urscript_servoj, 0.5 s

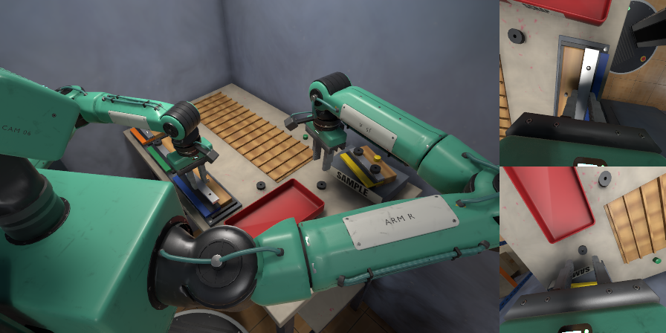R joints 109 72 -102 117 -82 93 -80, 488 -382 107, 0 1 -100, 83 56 0, 37. L joints 90 12 -86 116 92 -94 -26, 401 -51 72, 0 0 -100, -77 64 0, 21. Torso joints 549. Base. Camera -114 -359 652, 70 21 -68, 21 -97 -9
servoj([1.8983, 1.2597, -1.7767, 2.0336, -1.4286, 1.6153, -1.4031]) # right
rq_move(168) # right
servoj([1.5764, 0.2104, -1.5021, 2.0187, 1.6043, -1.6345, -0.4535]) # left
rq_move(206) # left
set_torso([0.549])
set_base([0.000, 0.000, 0.0000])

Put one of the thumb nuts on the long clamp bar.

servoj([1.8109, 1.2723, -1.8205, 2.0290, -1.5199, 1.5247, -1.4662]) # right
servoj([1.5768, 0.2091, -1.5022, 2.0175, 1.6047, -1.6350, -0.4536]) # left
rq_move(227) # left
set_base([0.000, 0.000, 0.0003])
